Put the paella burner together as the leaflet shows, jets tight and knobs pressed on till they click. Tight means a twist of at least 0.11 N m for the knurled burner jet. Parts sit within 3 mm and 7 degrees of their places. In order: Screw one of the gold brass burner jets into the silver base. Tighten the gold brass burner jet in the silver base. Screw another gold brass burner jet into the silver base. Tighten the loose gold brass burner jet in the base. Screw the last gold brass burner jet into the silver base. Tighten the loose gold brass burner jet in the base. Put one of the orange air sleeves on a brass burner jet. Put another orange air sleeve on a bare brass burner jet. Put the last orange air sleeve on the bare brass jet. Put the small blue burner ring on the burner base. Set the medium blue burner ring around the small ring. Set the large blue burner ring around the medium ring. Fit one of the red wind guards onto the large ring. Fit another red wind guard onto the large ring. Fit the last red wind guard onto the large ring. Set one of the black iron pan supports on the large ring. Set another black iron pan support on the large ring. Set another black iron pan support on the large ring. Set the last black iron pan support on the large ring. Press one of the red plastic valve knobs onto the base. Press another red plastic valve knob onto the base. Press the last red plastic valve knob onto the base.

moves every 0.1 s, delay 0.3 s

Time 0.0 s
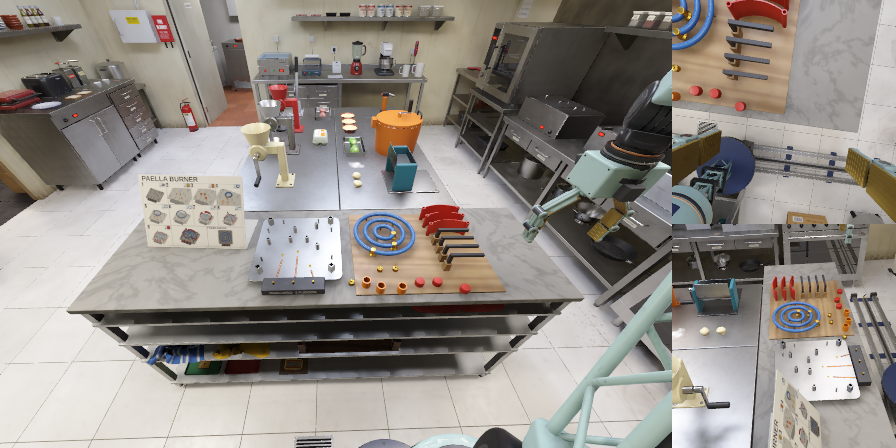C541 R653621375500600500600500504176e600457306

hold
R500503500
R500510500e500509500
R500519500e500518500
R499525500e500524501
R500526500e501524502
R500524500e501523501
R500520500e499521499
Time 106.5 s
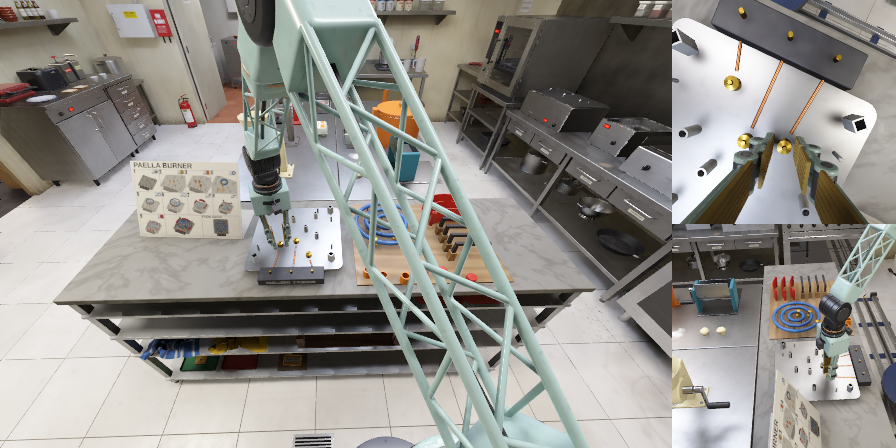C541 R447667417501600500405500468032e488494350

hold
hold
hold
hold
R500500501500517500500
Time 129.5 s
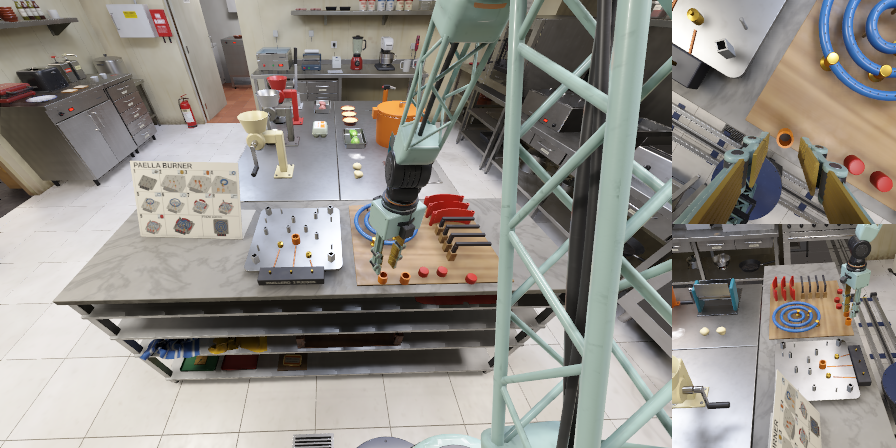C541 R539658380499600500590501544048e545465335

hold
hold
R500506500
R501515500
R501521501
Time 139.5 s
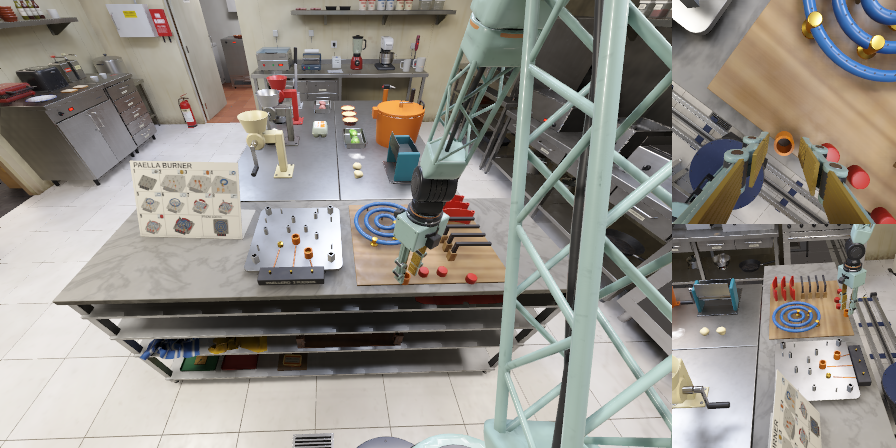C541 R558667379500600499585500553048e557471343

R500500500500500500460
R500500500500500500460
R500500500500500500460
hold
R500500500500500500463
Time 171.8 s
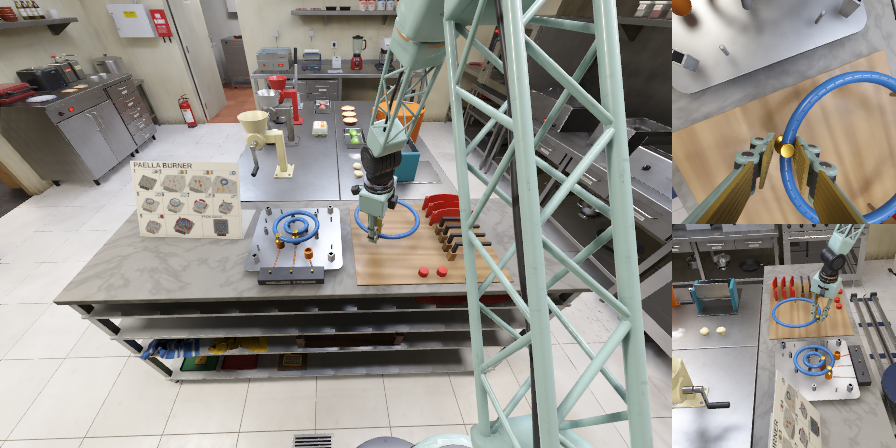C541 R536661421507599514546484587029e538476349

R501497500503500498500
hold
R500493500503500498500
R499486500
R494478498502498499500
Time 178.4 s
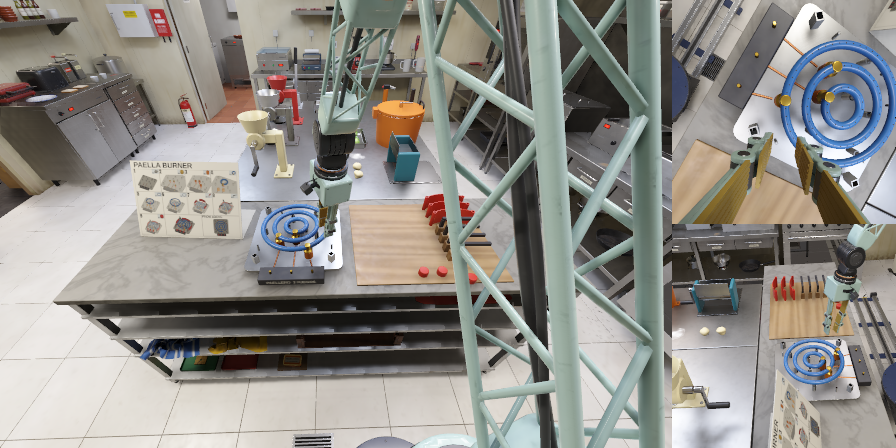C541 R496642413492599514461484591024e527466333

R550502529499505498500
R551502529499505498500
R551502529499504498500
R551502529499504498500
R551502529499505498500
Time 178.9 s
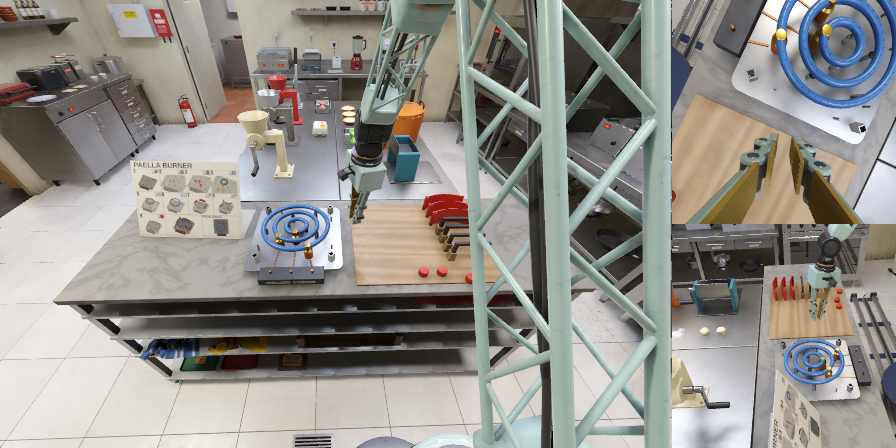C541 R522643428493599511468487594020e541471343

R551502529499505498500
R551502528499505498500
R550502529500504498500
R551502529500504498500
R550502529499504498500
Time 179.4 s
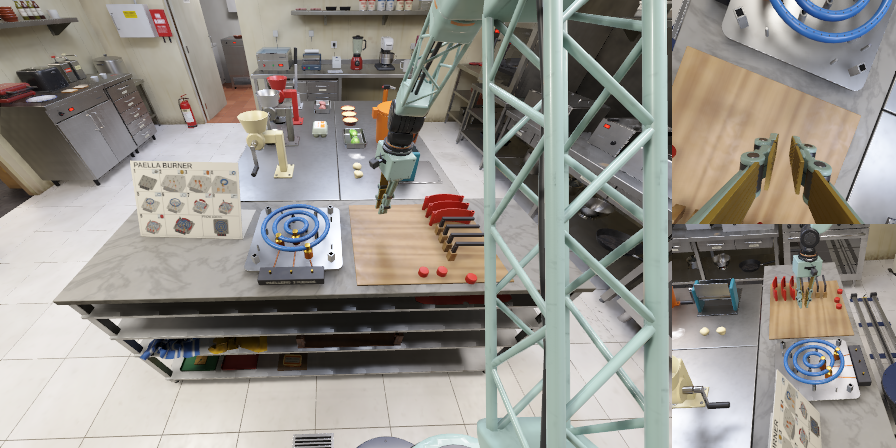C541 R550644444494600507476492597020e554478352

R551502529499505498500
R550502529499505498500
R550502529500505498500
R550502530500504498500
R551502529500504498500
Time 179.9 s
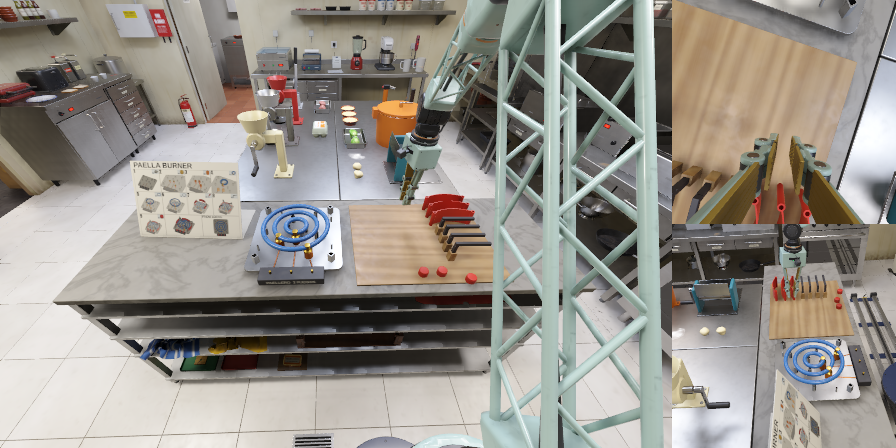C541 R573644458496600505483495598020e568488362

R551502529499504498500
R550503529499505498500
R550502529500505498500
R546506527500504498500
R539513523500503499500
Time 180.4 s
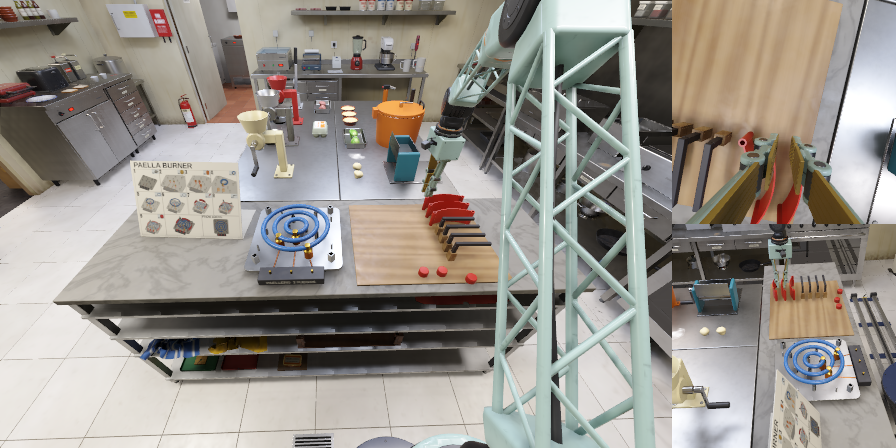C541 R599645473497600501490498600020e582503373

R527520517500502499500
R514522509
R503516503502501498500
R498508500
hold
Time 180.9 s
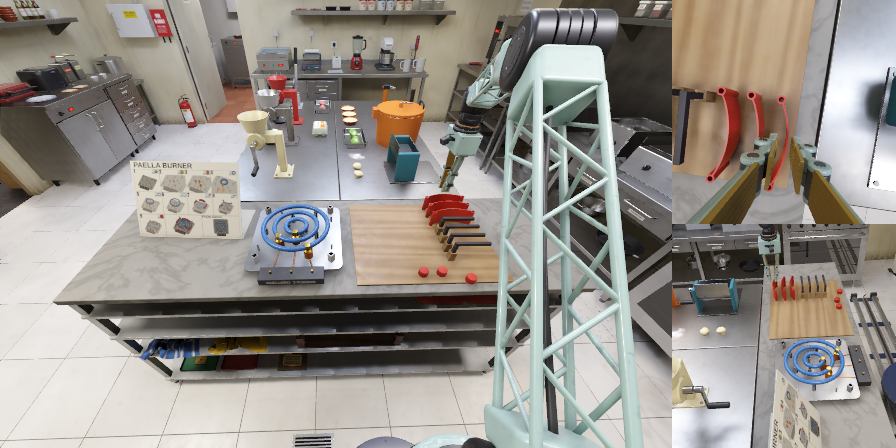C541 R619650484497600498496501600020e592519381

hold
R500500501
R500503501
R500511501500499498500
R500517501
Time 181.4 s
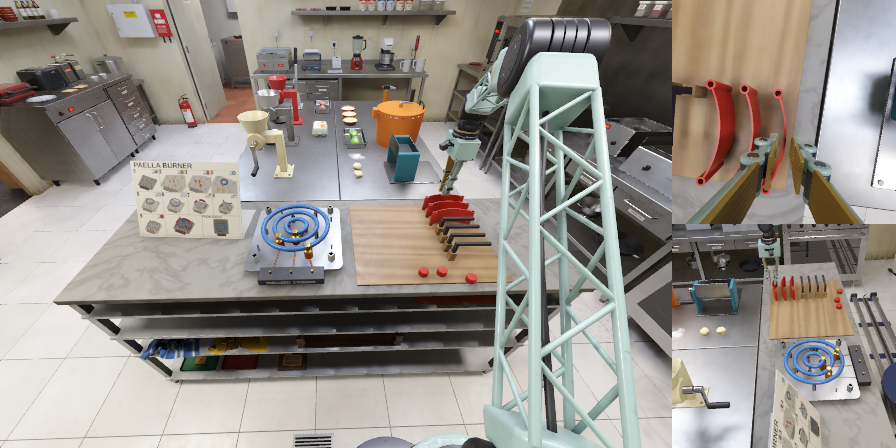C541 R619653484498600500497500600020e591519381

R500518500
R501513500
R500506500
hold
R500499499501500500480
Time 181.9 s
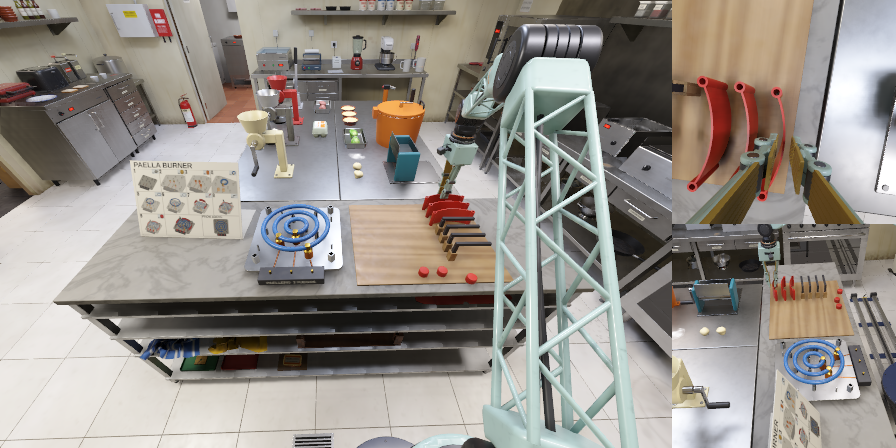C541 R619659484500600500496500600020e591522383

R500500500
hold
hold
hold
hold
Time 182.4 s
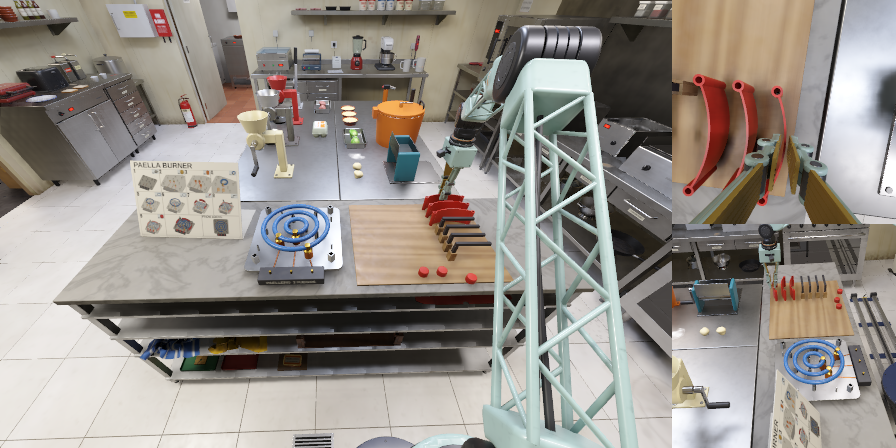C541 R619660484500600501496499600003e591521383

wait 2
R500488500
R500473500
R500455499
R498447499
R489446499
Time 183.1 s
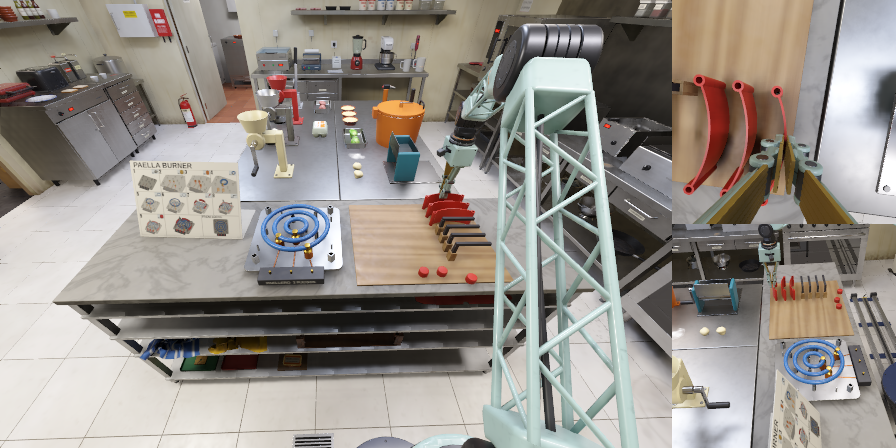C541 R619656485500600501496499600003e591519381

R478453498
R461473497
R448490496
R441500496
R441500495499500500500
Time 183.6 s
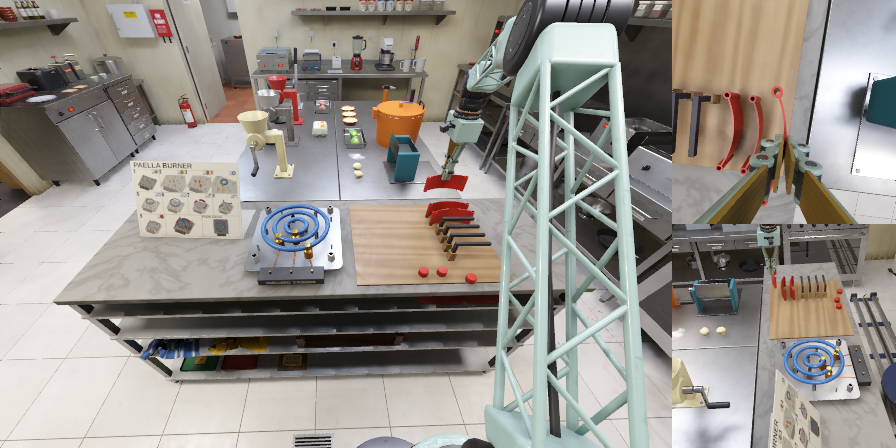C541 R610632484500600502496498600003e584506375

R442499495
R442501495
R442499496
R441500496
R441501495
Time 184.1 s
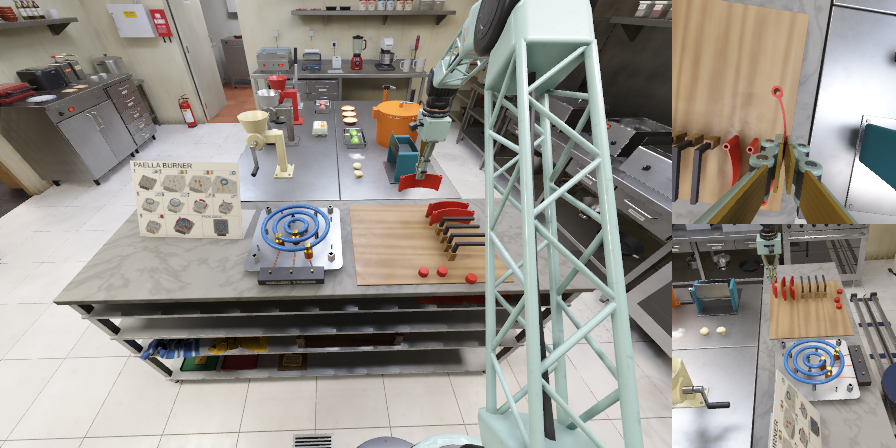C541 R581633481501600501496499600003e567500373

R441500495
R442499495
R442500495
R442500496
R442500496
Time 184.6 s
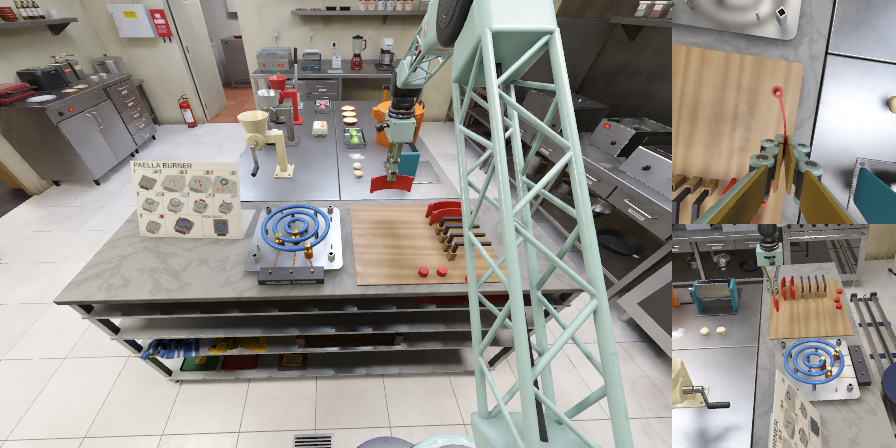C541 R550633478501600501496499600003e551497371

R442500496
R442500495
R442500495
R442500495
R442500496
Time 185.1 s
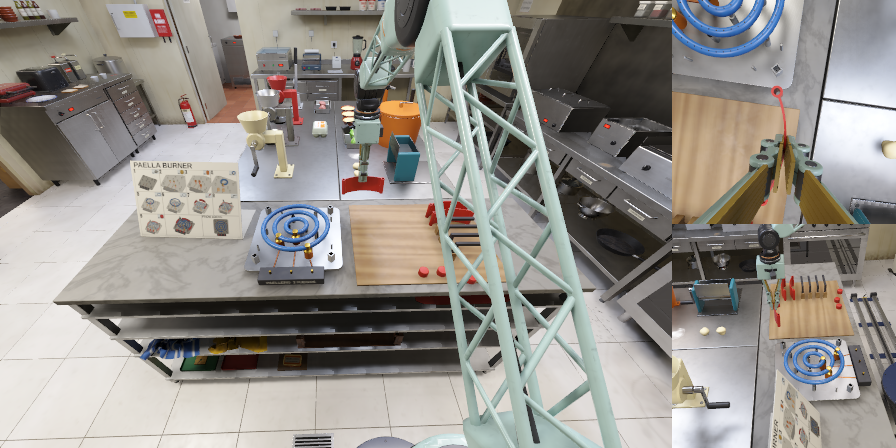C541 R521633476501600501496499600003e535497370

R441500496
R441501495
R442501495
R442501495
R443500496
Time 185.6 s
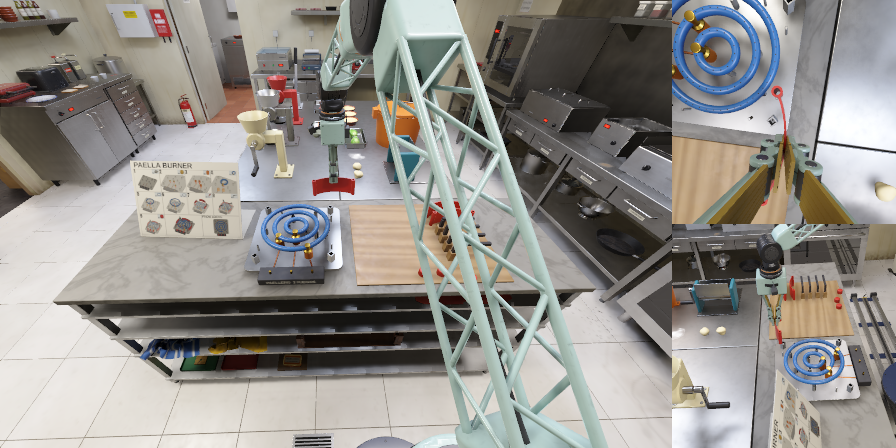C541 R491633473501600501496499600003e519500369

R447506496
R455513497
R471524498
R486530499
R497530500
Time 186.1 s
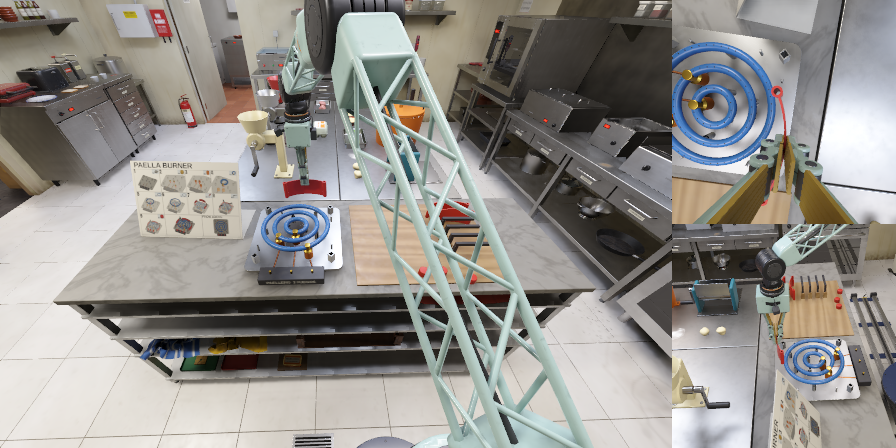C541 R463636471502600500496500600003e503507369

R500522500
R501511499
R501503500
hold
hold
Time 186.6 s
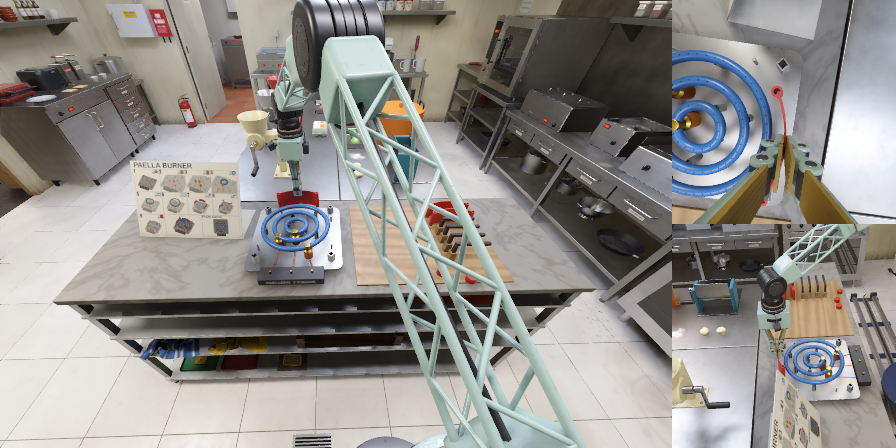C541 R459648470500600501496499600003e500512372

hold
R500501501
R500502502499501500500
R500504502
R500505501
R500506500
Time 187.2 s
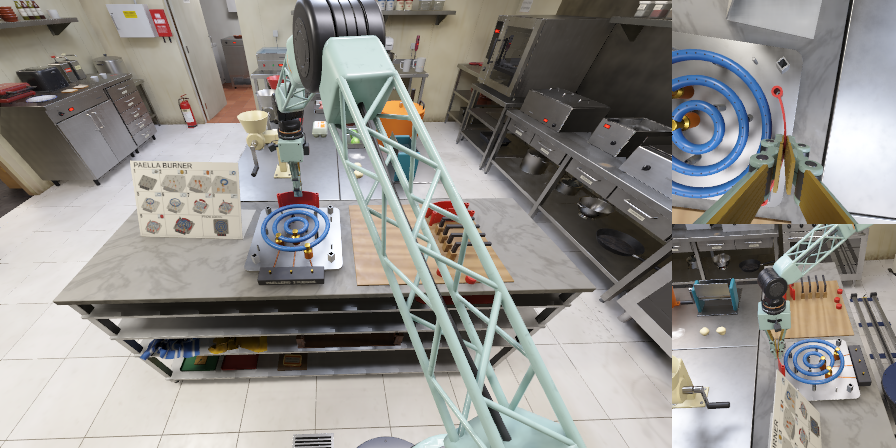C541 R459648471500600501496499600003e500513372

R500506500
R500506500
R500505500
R500505500
R500506500
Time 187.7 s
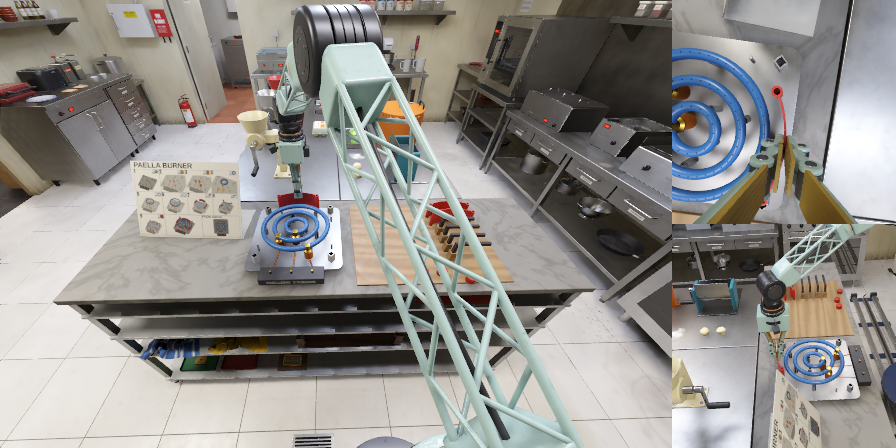C541 R459651471500600500497500600003e500515373

R500506500
R500506500
R500506500
R500506500
R500504500
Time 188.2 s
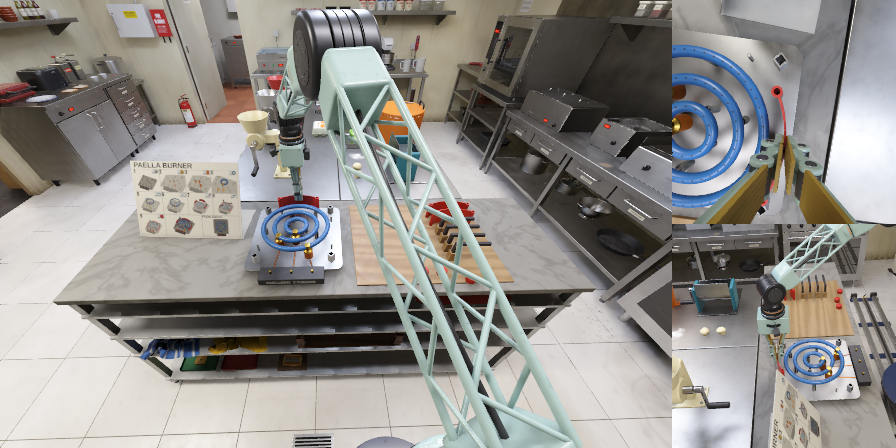C541 R459654471500600500497500600003e500516374

R500503500
R500502500
R500503500
R500500500
hold
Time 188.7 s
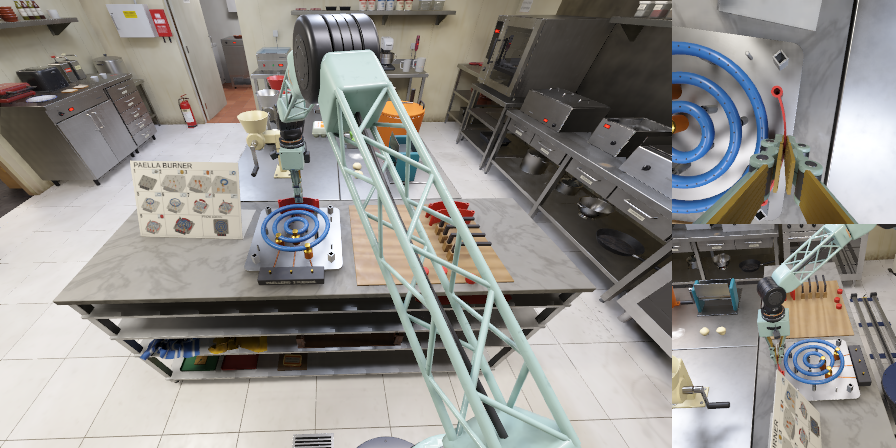C541 R459657471500600500497500600003e499517375

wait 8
R500500500500500500510
R500500500500500500508
hold
hold
R500499500
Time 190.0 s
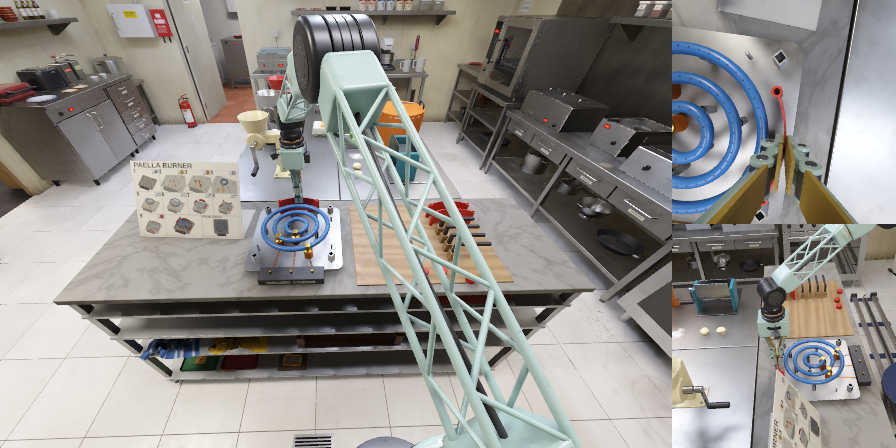C541 R459657471500600500497500600003e499517375

R500488500
R501475500
R508461500
R518458500500500500506
R535469499
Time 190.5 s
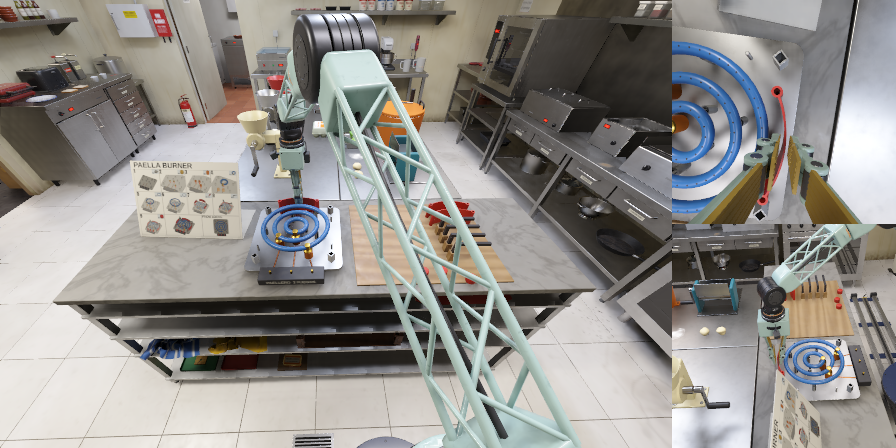C541 R459654471500600500497500600014e500515373

R550487499
R558501500
R560503500
R560501499
R560502499
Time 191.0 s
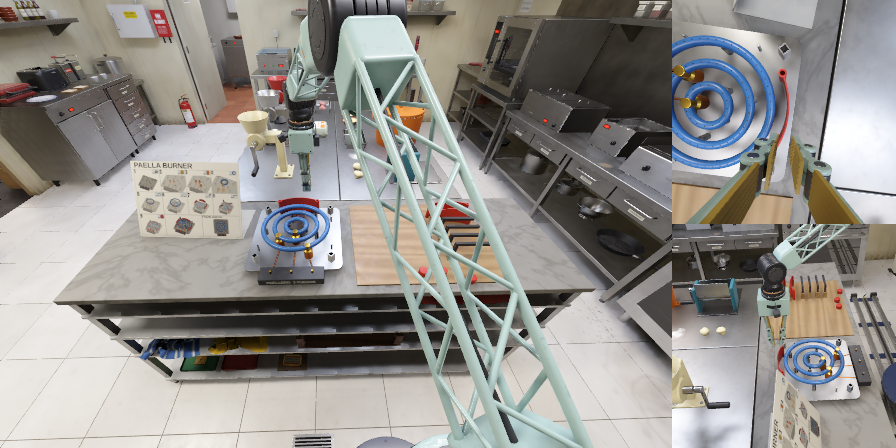C541 R475640471500600501497499600020e512504370

R559502499
R559501499
R559502500
R559502499
R559501499
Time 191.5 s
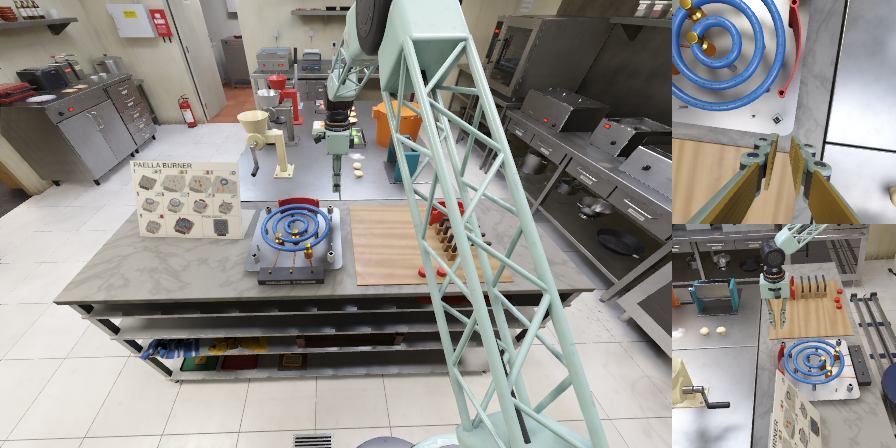C541 R506641471499600500497500600020e529498370

R560501499
R560502500
R559502500
R559502499
R559502499
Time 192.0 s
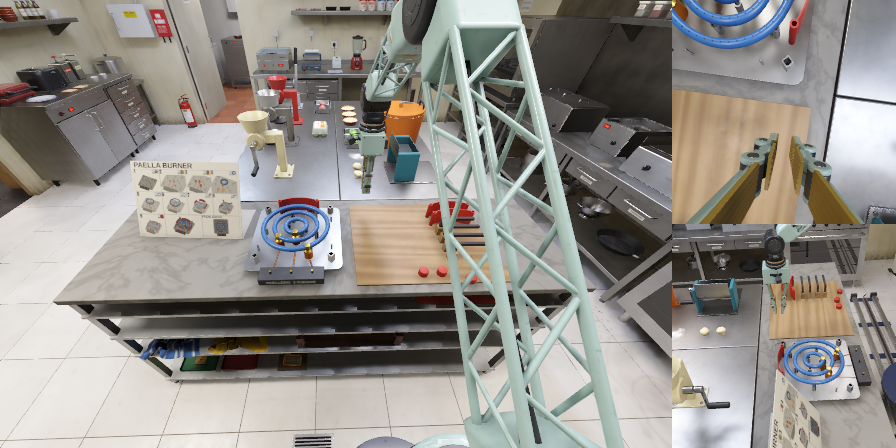C541 R536642471499600500497500600020e546496370

R559502499
R559502500
R559502499
R559502499
R560502499
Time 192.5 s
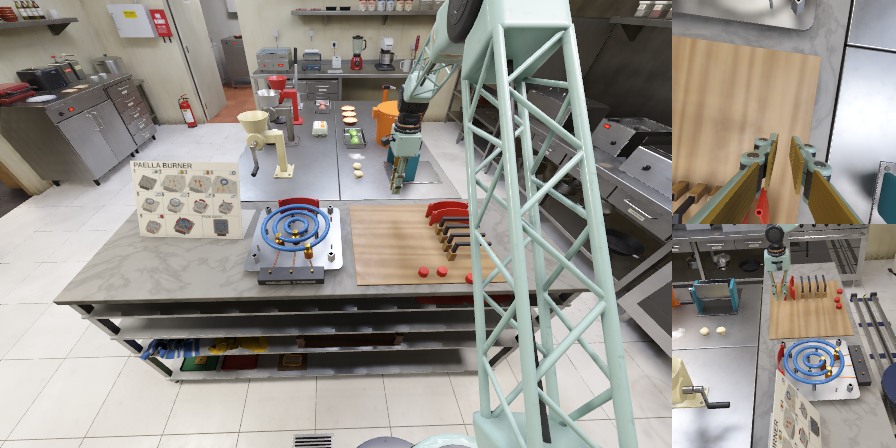C541 R567643471499600500497500600020e563497370

R559502500
R559502499
R558503500
R554507499
R546513500
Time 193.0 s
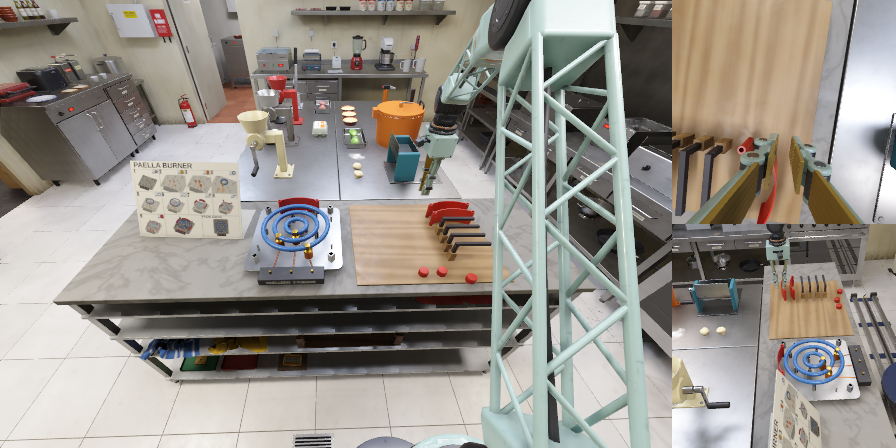C541 R597644471499600500497500600020e580500371

R529517499
R514518500
R502511500
hold
R499500500
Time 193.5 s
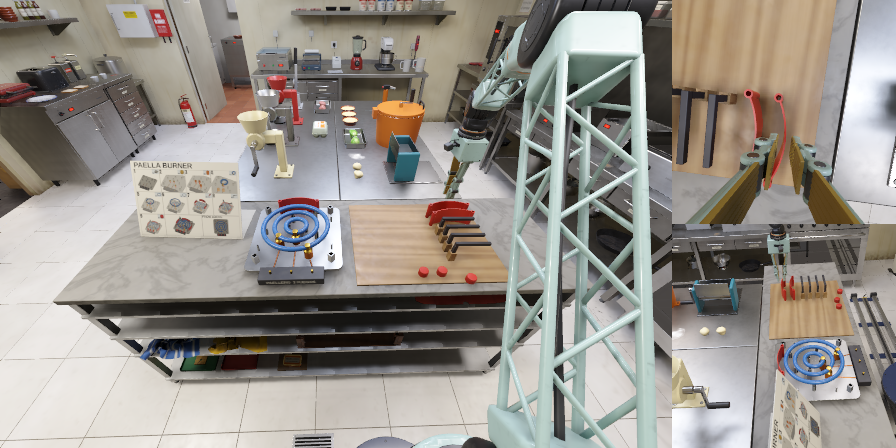C541 R619650470499600500497500600020e591507373

hold
hold
hold
R500506501
R499513502
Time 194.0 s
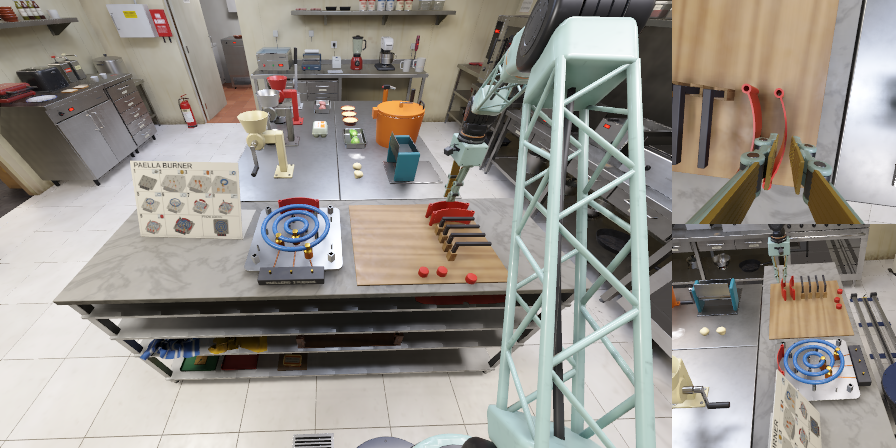C541 R619652471500600500497500600020e591507373

R499518502
R499517501500499500500
R500514501
R500511500
R500506500
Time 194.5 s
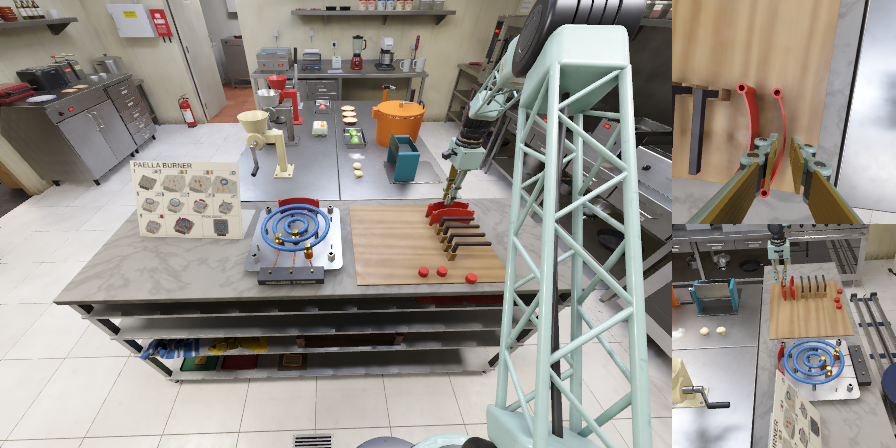C541 R619657471500600500496500600020e591510375

hold
hold
R500500500500500500480
hold
hold
hold
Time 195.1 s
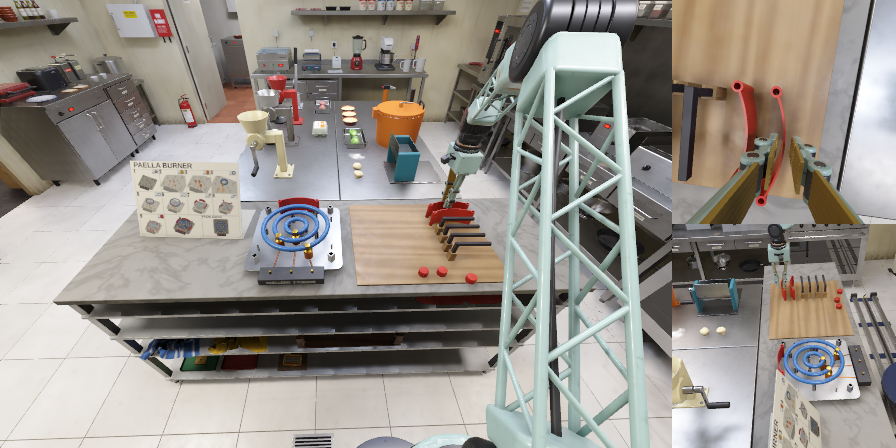C541 R619660471500600500496500600020e591511376

hold
hold
hold
hold
R500488500
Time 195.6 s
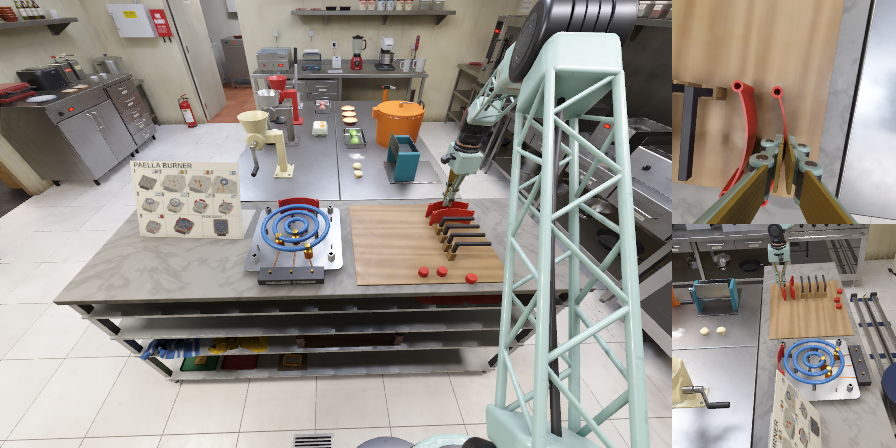C541 R619660471500600500496500600003e591511376

R500474500
R500457499
R500448500
R500443500
R498444499499501500500
R490456497499504500500
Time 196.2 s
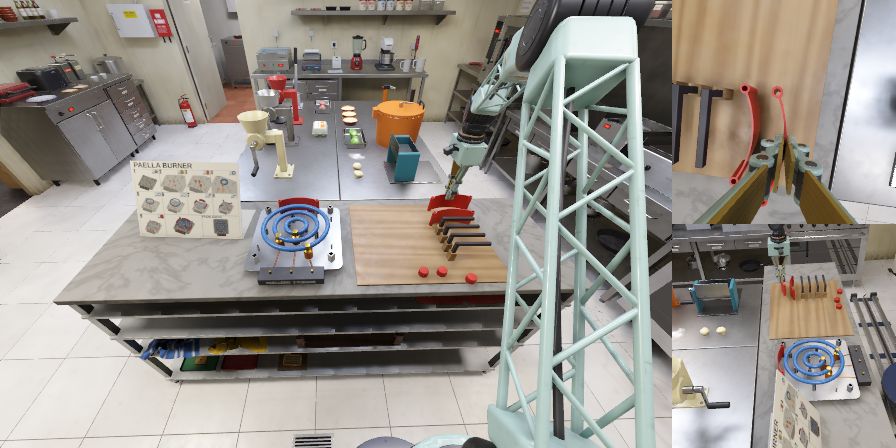C541 R619646471500600501496499600003e590504371

R478470494499508500500
R464487490500513500500
R454499486499517500500
R449505484499519500500
R448507484499519501500
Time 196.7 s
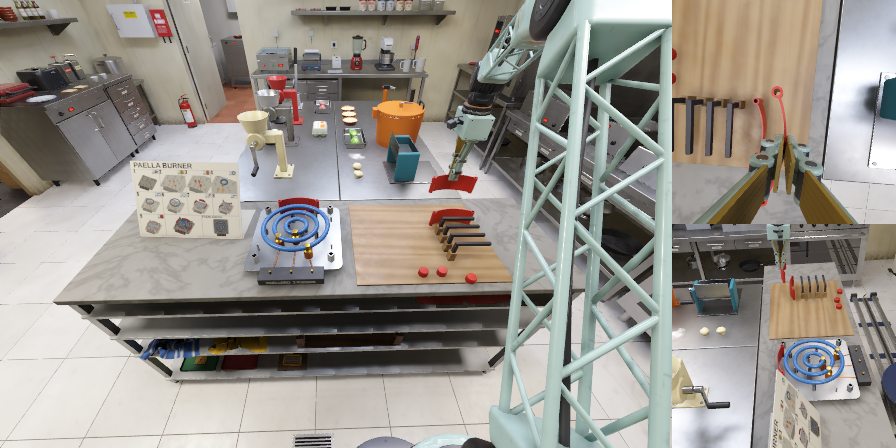C541 R611626469501600501507499600003e584493364

R448506483499519501500
R448506483499519501500
R448506484499519501500
R448506484499519502500
R448506484499519502500
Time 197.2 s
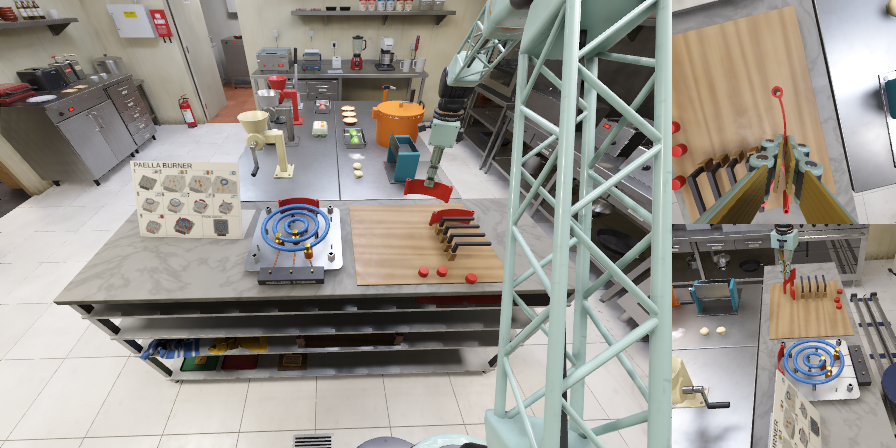C541 R585630460502600501540498591003e569485359

R448506484500519502500
R449506484500519501500
R449507484499519501500
R448507484499519501500
R448506484499519501500
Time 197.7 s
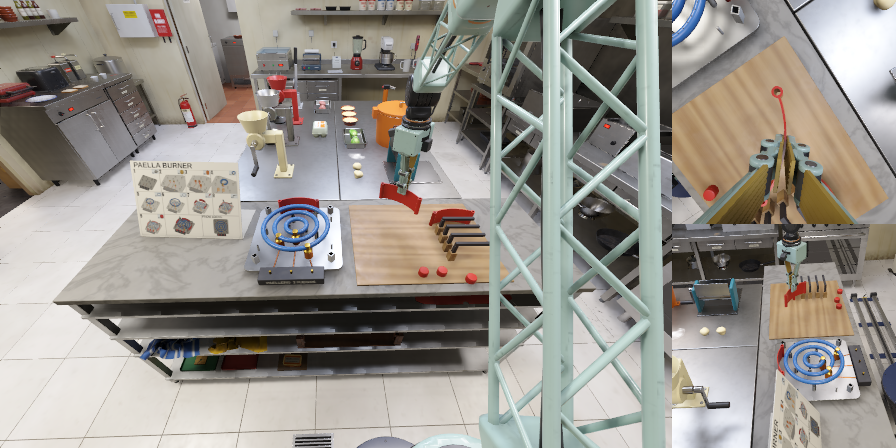C541 R558633452502600501569498572003e555480355

R448505485500519502500
R448506484500519502500
R448507484499519502500
R449507484499519501500
R449507484499519501500
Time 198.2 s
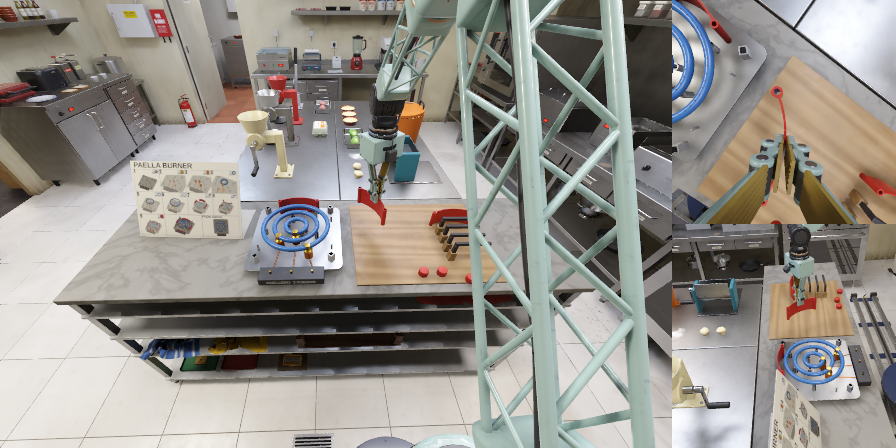C541 R532637443502600501590498544003e541477351

R449507484500519501500
R454512486500517502500
R462517489500514502500
R477519493499508502500
R490516497
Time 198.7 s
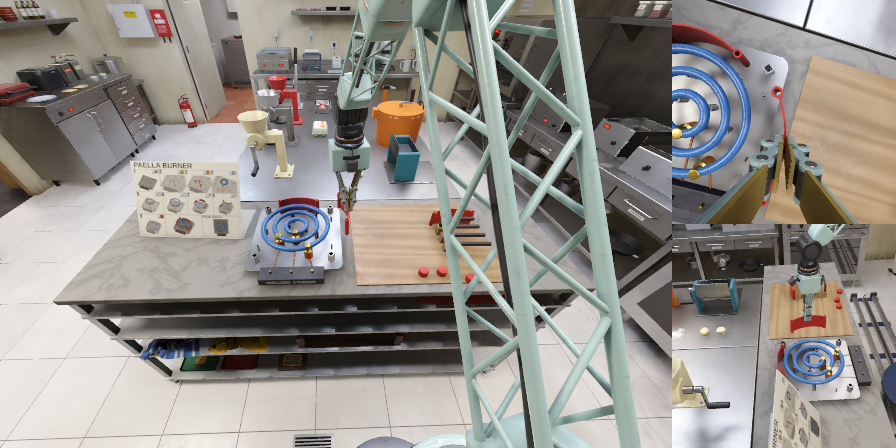C541 R506641435502600501599497512003e526478349

R499510500
R501504500500500501500
hold
hold
hold
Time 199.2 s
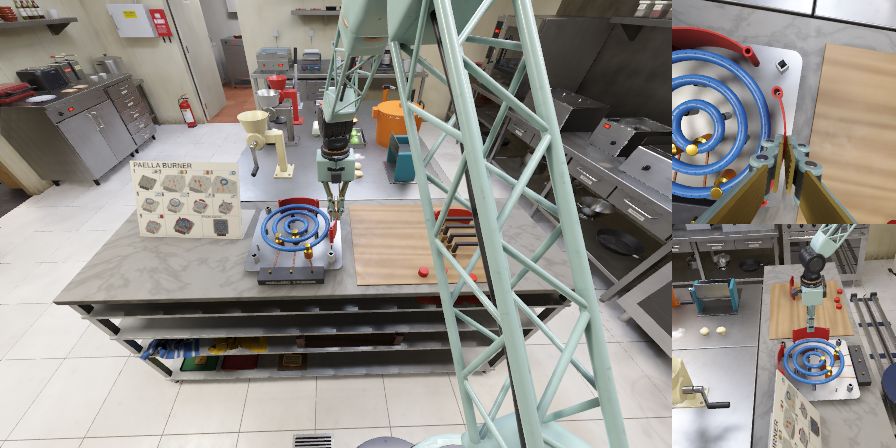C541 R500648433501600500600499504003e523481352

R500501500500501501500
R500503500
R501505500
R500505500
R500505500
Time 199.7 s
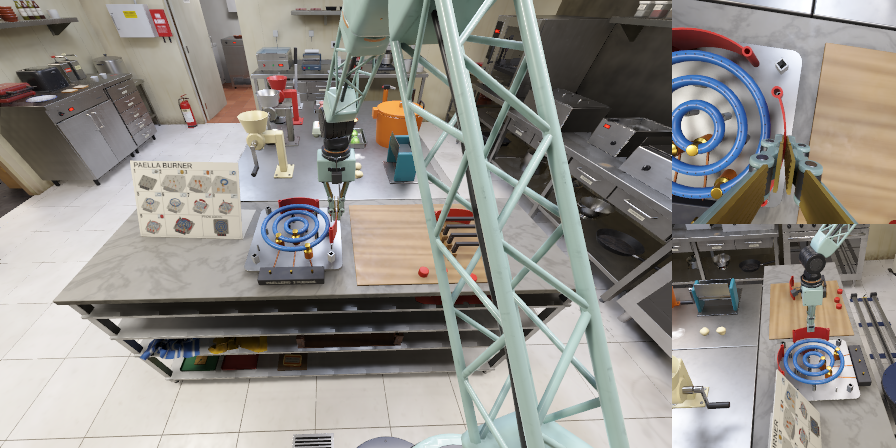C541 R500648433500600500600500503003e523481352

R500505500
R500506500
R500506500
R500506500
R500505500
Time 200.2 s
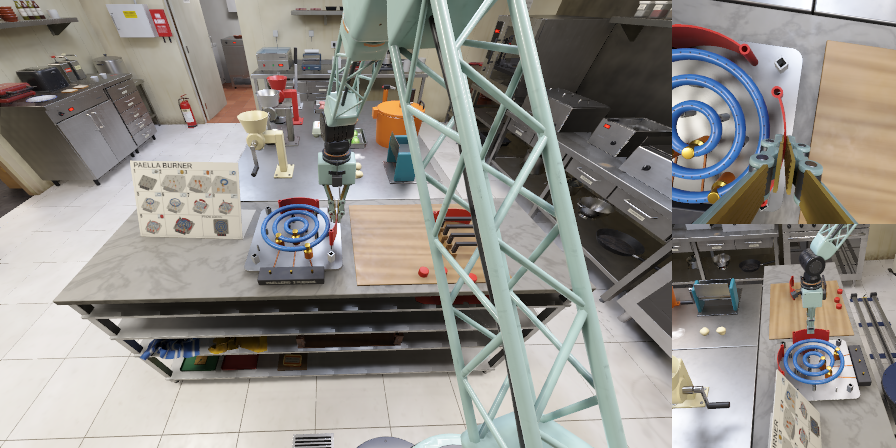C541 R500651433500600500600500503003e523483354

R500505500
R500506500
R500506500
R500506500
R500504500
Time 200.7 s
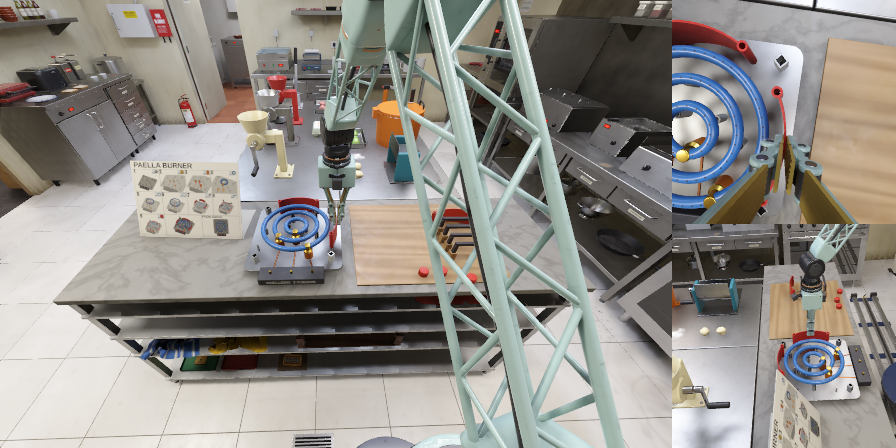C541 R500654433500600500600500503003e522484355

R500503500
R500502500
R500502500
R500503500
R500503500
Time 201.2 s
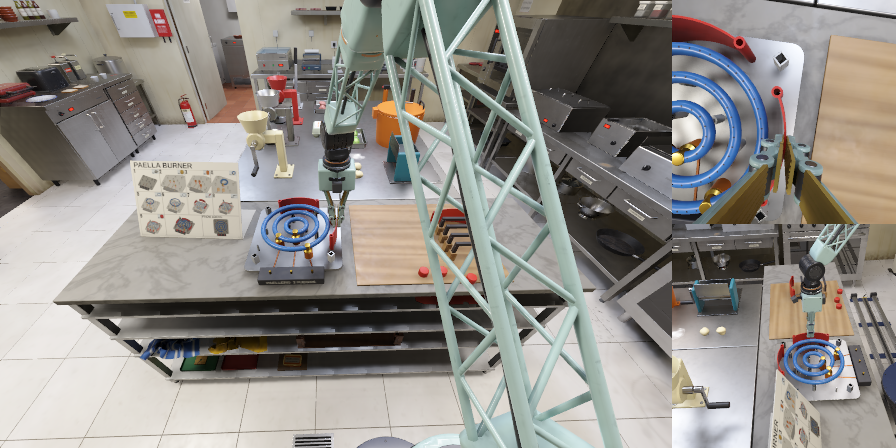C541 R500657433500600500600500503003e522485356

R500504500
R500500500
hold
hold
hold
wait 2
